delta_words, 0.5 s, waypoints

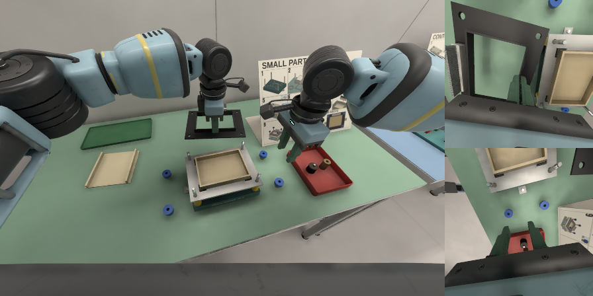R 175 322 271, 0 100 1, -25 -1 97, 38. L -24 338 385, 0 100 1, 5 1 -100, 2. Base. Head 0 49. Camera 1336, 0 75 66, 100 0 0

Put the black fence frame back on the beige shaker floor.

R right 52 down 3 away 20 tipaway 0 L right 23 up 35 near 116 ccw 8 close 2 B500501500 E502500
